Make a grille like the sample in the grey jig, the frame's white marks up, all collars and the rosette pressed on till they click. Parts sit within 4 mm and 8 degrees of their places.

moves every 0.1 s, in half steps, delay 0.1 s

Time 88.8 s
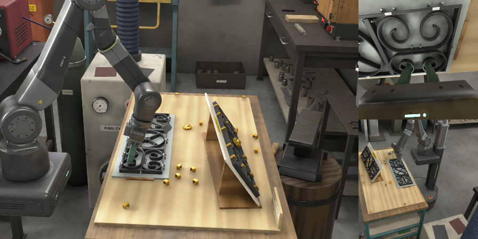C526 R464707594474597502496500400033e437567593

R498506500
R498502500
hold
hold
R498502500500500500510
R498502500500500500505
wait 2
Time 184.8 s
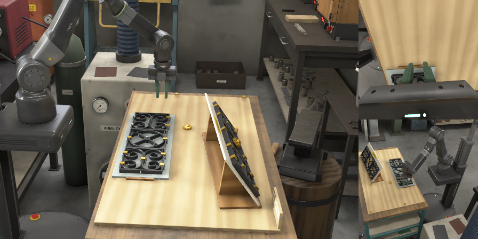C526 R487695701500600500600500496024e424569692

hold
B500500500
B500502500
B500504500
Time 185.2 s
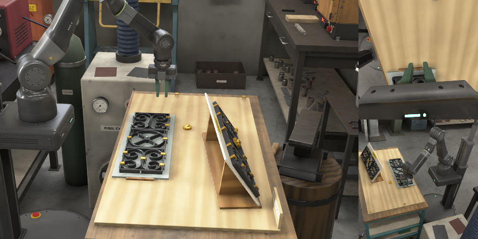C526 R487695701500600501600501496024e424569692

B500505500
B500505500
B500506500
B500507500
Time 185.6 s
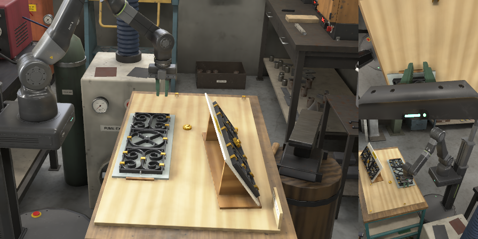C526 R487695704499600501600501496024e424569695

B500507500
B500507500
B500508500
B500509500
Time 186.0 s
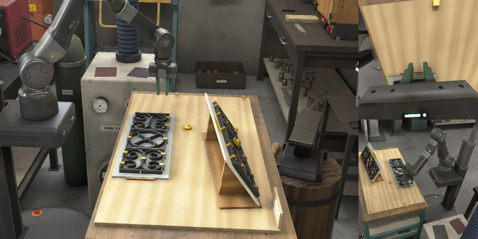C526 R488695707499600501600501496024e424569698

B499510500
B499510500
B500510500
B500510500
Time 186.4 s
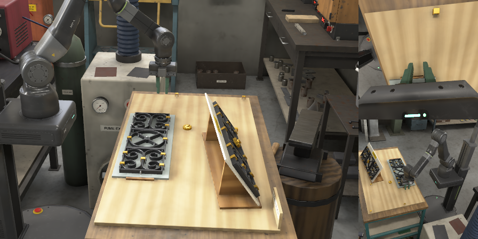C526 R487695711500600501600500496024e424569702

B500511500
B500511500
B500511500
B500510500
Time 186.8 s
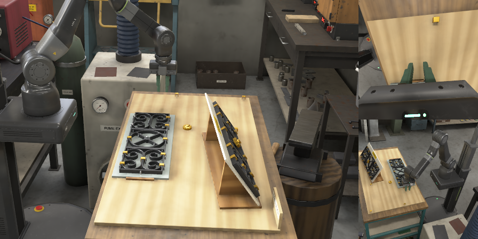C526 R488695716499600501600501496024e424569707

B500510500
B499510500
B499510500
B500509500
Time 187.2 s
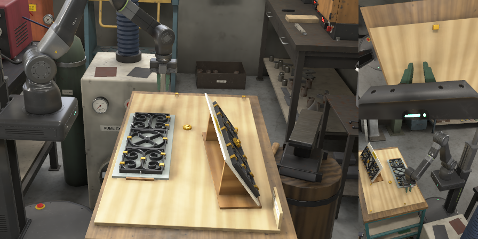C526 R488695721499600501600501496024e424569712

B500509500
B500508500
B500508500
B500507500
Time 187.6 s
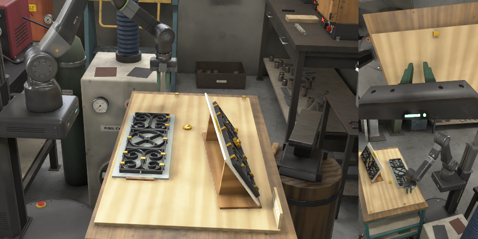C526 R488695724499600501600501496024e424569715

B500506500
B500505500
B500505500
B500504500
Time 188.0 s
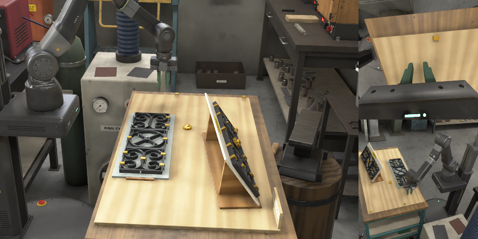C526 R488695727499600501600501496024e424569718

B500503500
B500502500
hold
hold
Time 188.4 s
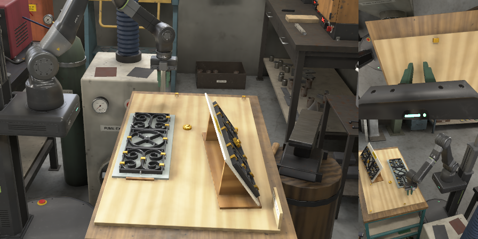C526 R488695728499600501600501496024e424569719

hold
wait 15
R507504507
R519510518500502500500
R535516531
